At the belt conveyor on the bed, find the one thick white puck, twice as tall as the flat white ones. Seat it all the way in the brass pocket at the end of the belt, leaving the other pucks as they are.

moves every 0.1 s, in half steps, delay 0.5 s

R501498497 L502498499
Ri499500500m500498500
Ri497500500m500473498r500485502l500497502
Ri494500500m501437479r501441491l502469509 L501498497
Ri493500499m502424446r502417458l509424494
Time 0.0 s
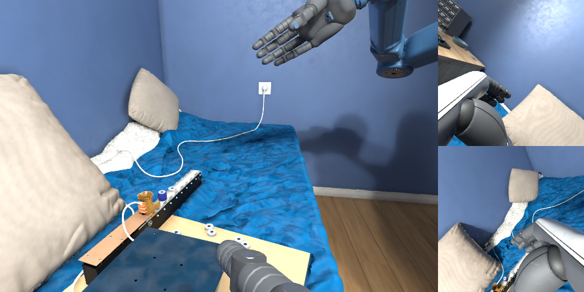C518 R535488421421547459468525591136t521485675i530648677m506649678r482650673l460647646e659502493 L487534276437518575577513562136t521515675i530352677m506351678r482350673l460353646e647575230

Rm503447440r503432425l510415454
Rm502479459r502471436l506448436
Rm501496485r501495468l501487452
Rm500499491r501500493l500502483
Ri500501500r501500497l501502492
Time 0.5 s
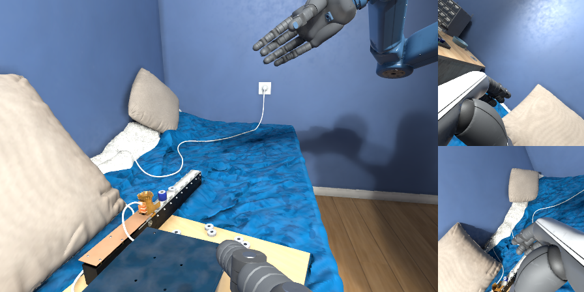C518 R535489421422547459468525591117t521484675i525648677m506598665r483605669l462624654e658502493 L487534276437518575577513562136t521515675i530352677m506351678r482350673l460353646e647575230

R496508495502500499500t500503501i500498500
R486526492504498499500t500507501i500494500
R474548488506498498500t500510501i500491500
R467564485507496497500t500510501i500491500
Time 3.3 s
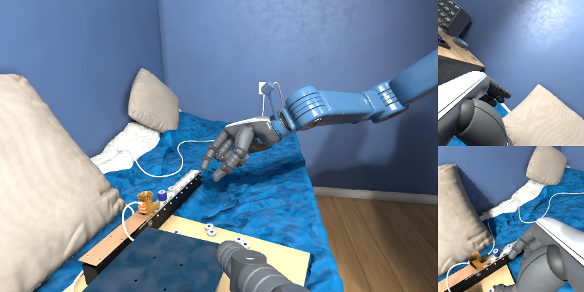C518 R493572403436569465456505590037t522526677i522606678m509562606r486557594l470555585e635538463 L487534276437518575577513562136t521515675i530352677m506351678r482350673l460353646e647575230

R494526496504498499500
hold
hold
hold
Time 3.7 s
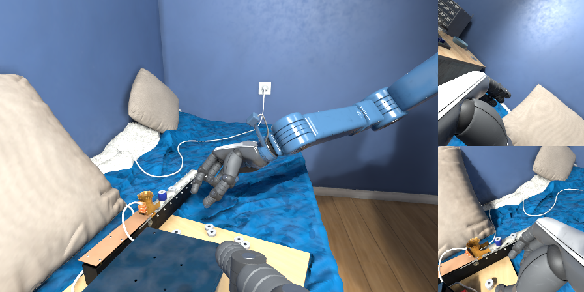C518 R487587401439572467454502589037t522526677i522606678m509562606r486557594l470555585e631541457 L487534276437518575577513562136t521515675i530352677m506351678r482350673l460353646e647575230

hold
R500498500
hold
R500496500
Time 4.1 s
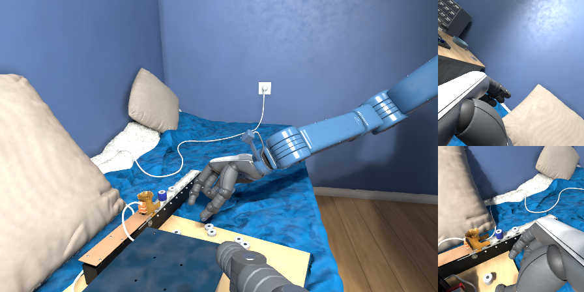C518 R486592400441574468452500588037t522526677i522606678m509562606r486557594l470555585e631542455 L487534276437518575577513562136t521515675i530352677m506351678r482350673l460353646e647575230

hold
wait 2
R483506489t500503500i500498500
R463516475t500506500i500495500
R449524466e449510449
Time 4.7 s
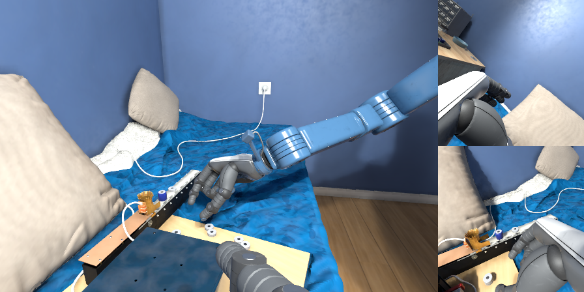C518 R486592400441574468452500588037t522526677i522606678m509562606r486557594l470555585e630542455 L487534276437518575578513562136t521515675i530352677m506351678r482350673l460353646e647575230

R448530468502502499500t499505500i499495500e448508447
R457532476t499504500i499495500
R471534479t500503499i500496499
R488528490t501514497i501486497m500500497r500501497l501500497
R497520497t501500500i500499500m500500501r499500500l501500500
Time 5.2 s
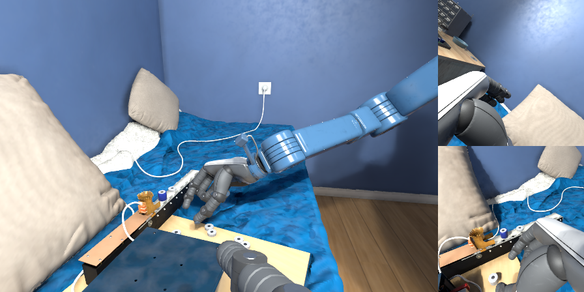C518 R479595396441574467452500588030t522531677i522603678m509562605r486557594l470555585e625544450 L487534276437518575577513562136t521515675i530352677m506351678r482350673l460353646e647575230

Rt500506499i500493499m500500499r500500499l500500499
Rt499494501i499505501m500500502r500500502l500500501
Rr500500501
hold
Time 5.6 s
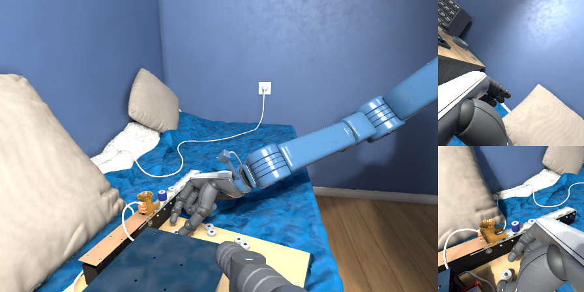C518 R473601392441574468453500588023t521536676i522598678m509562605r486557594l470555585e620545443 L487534276437518575578513562136t521515675i530352677m506351678r482350673l460353646e647575230

hold
R502498499
hold
hold
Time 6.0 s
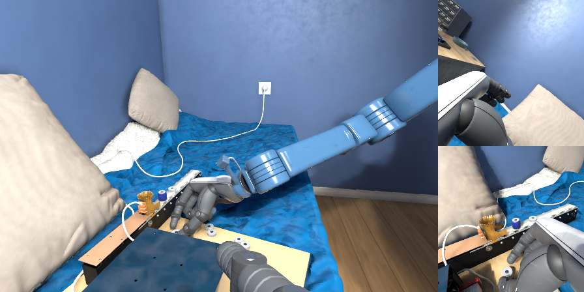C518 R472603392441574468453500588020t521537676i522596678m509562605r486557594l470555584e620546441 L487534276437518575577513562136t521515675i530352677m506351678r482350673l460353646e647575230

hold
R502500499t501503500i500498500
R502504499t500506500i500494500
Rt500509500i500491500
R500500500t500510500i501489500
Rt501500500i500499500
Rt500503499i500496499m500500497r500500498l500500498
Rt501507498i501492497m500499495r500500496l501500496
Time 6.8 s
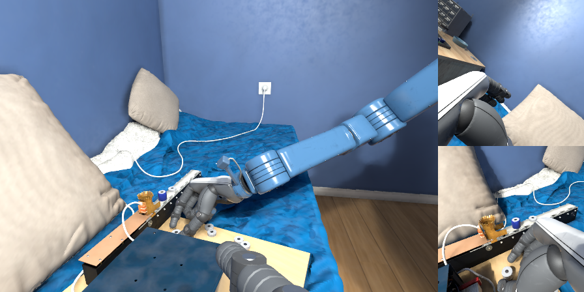C518 R473604392441574469453500588018t521539676i522595678m509562606r486557594l470555584e620547441 L487534276437518575578513562136t521515675i530352677m506351678r482350673l460353646e647575230

Rt500510498i501491498m500499495r500500496l501501496
Rt501509498m500500495r500500496l501501496
R502490499m500500495r500500496l501501496
R502478499i501492498m500500496r500501496
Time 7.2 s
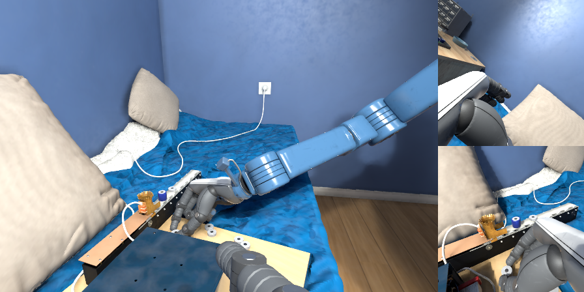C518 R472604392441574469453500588010t522544676i522588678m509562606r486557594l470555584e620547441 L487534276437518575578513562136t521515675i530352677m506351678r482350673l460353646e647575230

R503458501t501509498m500500496r500501496l500501497e492486512
R501440502m500500496r500501496l500501497e489480517
R499424503m500500496r500501496l500501497e486476520
R496412501m500500496l500501497e484474519
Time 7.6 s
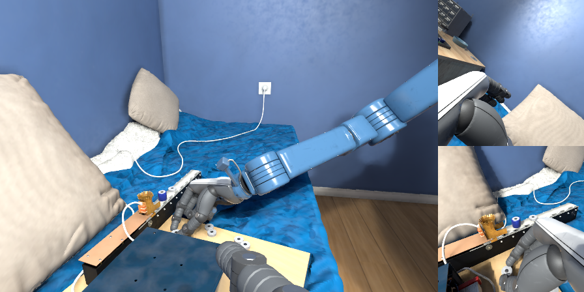C518 R472604392441574469453500588007t521545676i522586678m509562598r486557587l470557578e620547441 L487534276437518575578513562136t521515675i530352677m506351678r482350673l460353646e647575230

R494404507m500501497r499502498l500501498e482472520
R490402514e478466521
R483414523m500502498r499502498l500501499e478466521
R476438533e480470516
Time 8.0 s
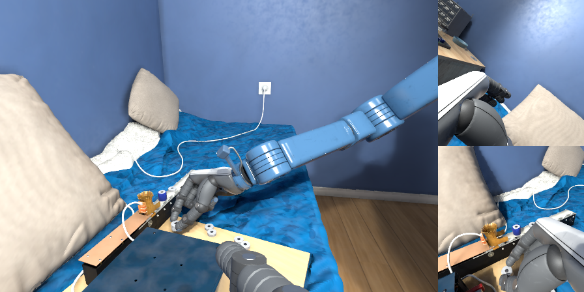C518 R472594392440574469453500588007t521546676i522586678m509562593r486558582l470558574e619544444 L487534276437518575578513562136t521515675i530352677m506351678r482350673l460353646e647575230

R475466535e485478510
R478486534e489486506
R485496523e493492503
R494498513
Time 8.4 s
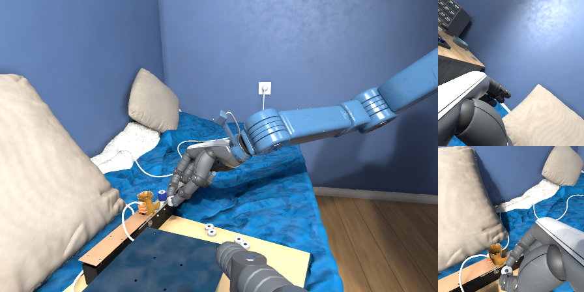C518 R470576394440574469453499588008t521546676i522586678m509563590r486560580l469559572e616537449 L487534276437518575578513562136t521515675i530352677m506351678r482350673l460353646e647575230

hold
hold
hold
R488498496
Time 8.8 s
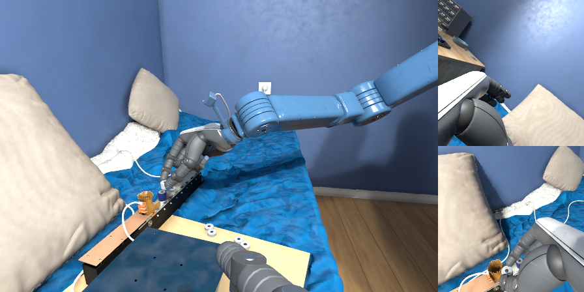C518 R466572400441574469453500588008t521546676i522586678m509564589r485560579l469560572e614534450 L487534276437518575578513562136t521515675i530352677m506351678r482350673l460353646e647575230

R472498493
R459498492
R457500493
R460506491
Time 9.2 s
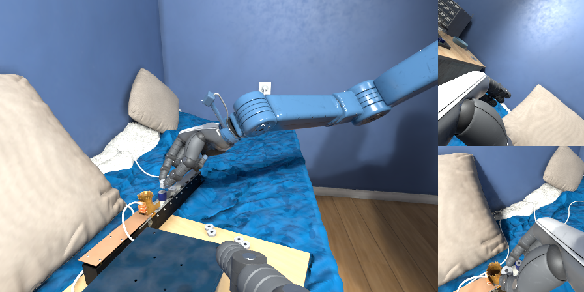C518 R466572401441574469453500588008t521546676i522586678m509564589r485560579l469560572e614534451 L487534276437518575578513562136t521515675i530352677m506351678r482350673l460353646e647575230

R468512495
R480516497e481498477
R492518501501502502500e491500486
R500516500
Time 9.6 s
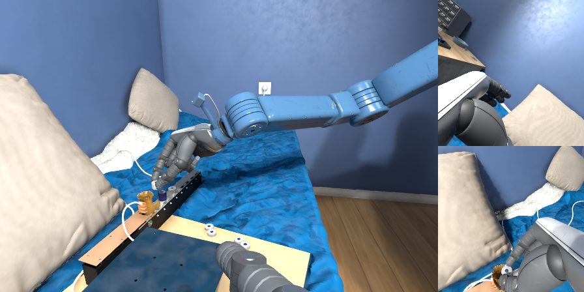C518 R459572400441574468453500588008t521546676i522586678m509564589r485560579l469560572e610534448 L487534276437518575577513562136t521515675i530352677m506351678r482350673l460353646e647575230

R504512499
hold
hold
hold
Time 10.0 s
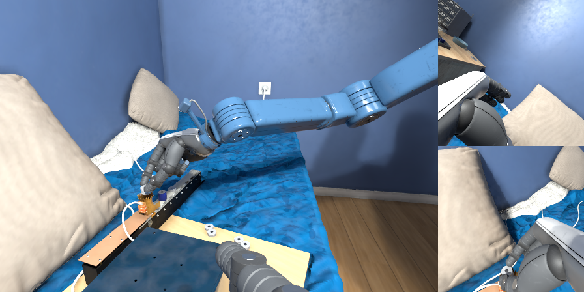C518 R453575399441574468453500588008t521546676i522586678m509564589r485560579l469560572e605533443 L487534276437518575577513562136t521515675i530352677m506351678r482350673l460353646e647575230

hold
hold
hold
R501496502
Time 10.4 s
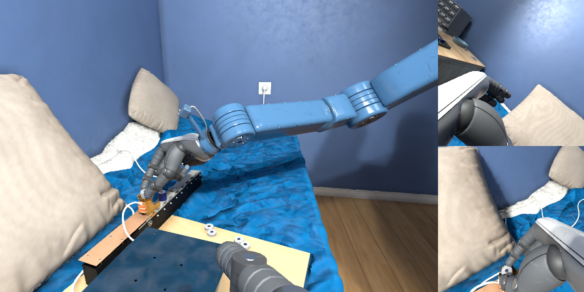C518 R453578399440574469453499588008t521546676i522586678m509564589r485560579l469560572e605534442 L487534276437518575577513562136t521515675i530352677m506351678r482350673l460353646e648575230

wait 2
R503498501
hold
Rt501506498i501494498
Rt500502499i500498499
Rt500499500i500501500
hold
Rt500499500i500501500
Rt500499500i500501500
Rt500497500i499503500
Rt500497500i499505500m500500503r500499502l500499502
Rm500496506r501496505l502496504
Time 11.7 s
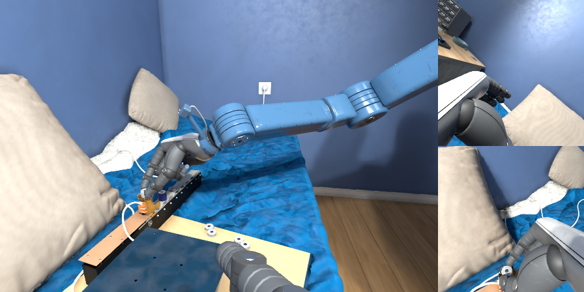C518 R453578399440574469453499588011t521544676i522587678m509564589r485560579l469560572e605534442 L487534276437518575578513562136t521515675i530352677m506351678r482350673l460353646e647575230

Rm500499507r500498508l501498506
R502496499t500498500i500502500m500497507r500499505l501497505
R503486501t500495500i500504500m499501510r500500503l500499507
R505472502t500491500i500507500r500500503
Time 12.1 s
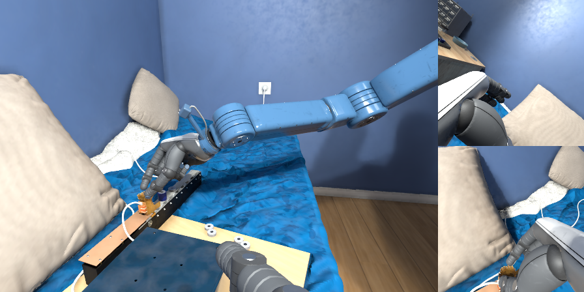C518 R453578399440574469453499588015t521541676i522591678m509564590r486560580l468559572e605534442 L487534276437518575578513562136t521515675i530352677m506351678r482350673l460353646e647575230

R516456509i500507500r500500503l500501504
R532448516m500500502r500500503l501500502
R555446528t500498500m500500501r500500503l501500502e532486552
R572448539r500500503e546486566
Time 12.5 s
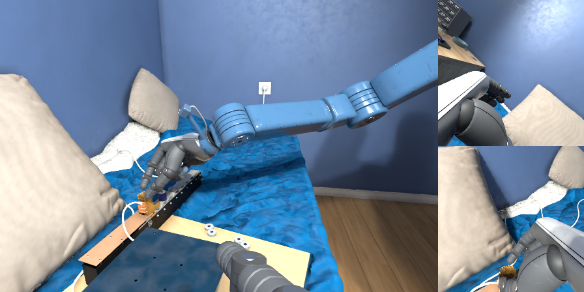C518 R453577399440574469453499588018t521539676i522595678m509560600r486557587l469555580e605534442 L487534276437518575578513562136t521515675i530352677m506351678r482350673l460353646e648575230

R579456541e555488567
R574464538e554490559
R561474531r500500501e545490545
R545480524e534490534
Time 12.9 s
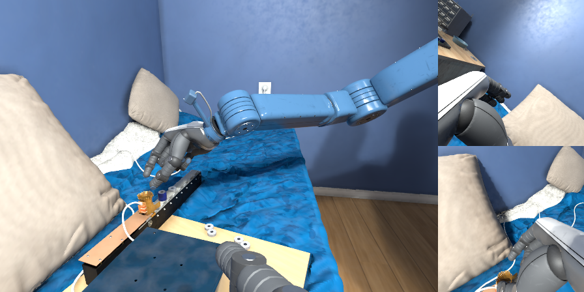C518 R459568402440574469454499589029t521532676i522602678m509562605r486557591l470555584e609532448 L487534276437518575578513562136t521515675i530352677m506351678r482350673l460353646e647575229

R526490514
hold
hold
hold
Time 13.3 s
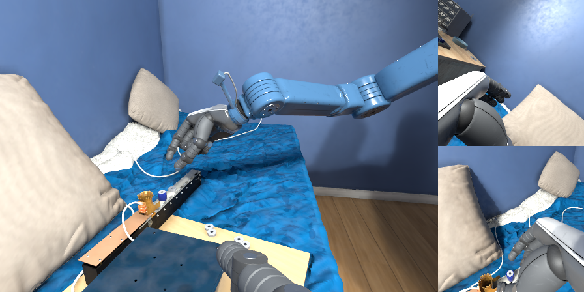C518 R473560409440574469454499589030t521531676i522602678m509562605r486557593l470556585e620530460 L487534276437518575578513562136t521515675i530352677m506351678r482350673l460353646e647575229

hold
hold
hold
hold
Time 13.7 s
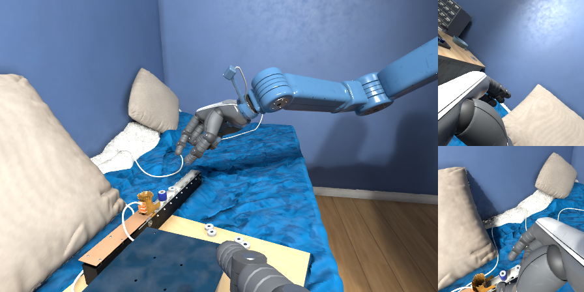C518 R476560411440574469453499588030t521531676i522602678m509562605r486557594l470556585e623529463 L487534276437518575578513562136t521515675i530352677m506351678r482350673l460353646e647575230

R502498499
hold
hold
hold
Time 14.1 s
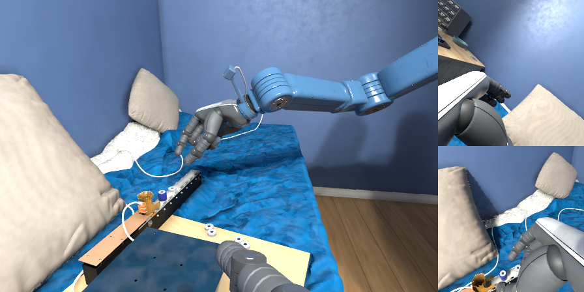C518 R477560411440574469453500588030t521531676i522602678m509562605r486557594l470556585e623529463 L487534276437518575578513562136t521515675i530352677m506351678r482350673l460353646e647575230

hold
hold
hold
